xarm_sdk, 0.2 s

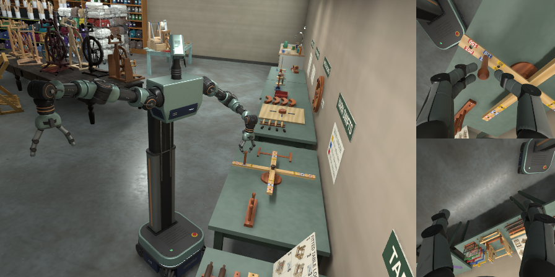R 262 -811 595, 0 0 -100, 0 100 0, 126, tips 0 -75 146, 12 74 147, -12 74 147. L 346 401 194, 0 -5 -100, 46 89 -4, 31, tips 0 24 145, 12 -22 146, -12 -25 147. Base. Camera 1415 -1146 1170, -62 66 -43, 71 70 5
right.set_servo_cartesian([261.6, -810.8, 595.4, 180.0, -0.1, -180.0])
right.set_gripper_position(850)
right.move_thumb(0.0, -74.9, 145.6)
right.move_index(11.5, 73.6, 146.7)
right.move_middle(-11.5, 73.6, 146.7)
left.set_servo_cartesian([345.7, 401.3, 194.3, -177.7, 1.5, 152.5])
left.set_gripper_position(208)
left.move_thumb(0.0, 24.2, 145.2)
left.move_index(11.5, -22.2, 146.1)
left.move_middle(-11.5, -25.4, 146.7)
base.move(0.0, 0.0, 0.0)

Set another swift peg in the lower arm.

right.set_servo_cartesian([261.7, -810.9, 595.3, 180.0, -0.1, -180.0])
left.set_gripper_position(240)
left.move_thumb(0.0, 27.2, 145.1)
left.move_index(11.5, -25.7, 146.1)
left.move_middle(-11.5, -25.8, 146.7)
base.move(0.1, 0.1, 0.0)
